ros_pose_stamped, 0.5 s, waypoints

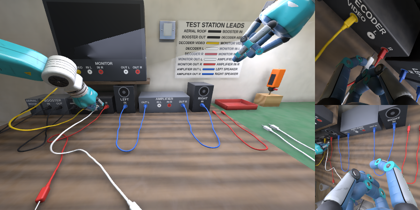R 493 -227 1083, 48 45 -76, -55 -52 -66, 0, tips 0 18 96, 15 0 123, 0 -16 68, -15 0 123. L 618 283 879, 64 4 -77, 77 4 64, 0, tips 0 -18 96, 10 0 121, 0 16 68, -10 0 122. Base. Head 0 20. Camera 170 0 1060, 94 0 -35, 0 -100 0
right_pose: {position: {x: 0.4928, y: -0.2274, z: 1.0833}, orientation: {x: -0.860, y: 0.371, z: -0.138, w: 0.322}}
right_gripper: {position: 0.0000}
right_thumb: {thumb_x: 0.0000, thumb_y: 0.0175, thumb_z: 0.0962}
right_index: {index_x: 0.0154, index_y: 0.0000, index_z: 0.1231}
right_middle: {middle_x: 0.0000, middle_y: -0.0165, middle_z: 0.0681}
right_ring: {ring_x: -0.0151, ring_y: 0.0000, ring_z: 0.1231}
left_pose: {position: {x: 0.6180, y: 0.2832, z: 0.8794}, orientation: {x: 0.646, y: 0.683, z: 0.250, w: 0.232}}
left_gripper: {position: 0.0000}
left_thumb: {thumb_x: 0.0000, thumb_y: -0.0175, thumb_z: 0.0959}
left_index: {index_x: 0.0101, index_y: 0.0000, index_z: 0.1215}
left_middle: {middle_x: 0.0000, middle_y: 0.0164, middle_z: 0.0681}
left_ring: {ring_x: -0.0098, ring_y: 0.0000, ring_z: 0.1215}
base: {forward: 0.0000, left: 0.0000, turn_left: 0.000}
head: {pan: 0.002, tilt: 0.352}

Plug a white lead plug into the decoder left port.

right_pose: {position: {x: 0.4925, y: -0.2274, z: 1.0833}, orientation: {x: -0.860, y: 0.371, z: -0.138, w: 0.322}}
right_thumb: {thumb_x: 0.0000, thumb_y: 0.0237, thumb_z: 0.0853}
right_index: {index_x: 0.0153, index_y: 0.0000, index_z: 0.1231}
right_middle: {middle_x: 0.0000, middle_y: -0.0172, middle_z: 0.0776}
right_ring: {ring_x: -0.0150, ring_y: 0.0000, ring_z: 0.1231}
left_pose: {position: {x: 0.6332, y: 0.3120, z: 0.8698}, orientation: {x: 0.645, y: 0.683, z: 0.251, w: 0.233}}
left_thumb: {thumb_x: 0.0000, thumb_y: -0.0232, thumb_z: 0.0850}
left_index: {index_x: -0.0071, index_y: 0.0000, index_z: 0.1110}
left_middle: {middle_x: 0.0000, middle_y: 0.0167, middle_z: 0.0772}
left_ring: {ring_x: 0.0070, ring_y: 0.0000, ring_z: 0.1108}
base: {forward: 0.0001, left: 0.0000, turn_left: 0.000}
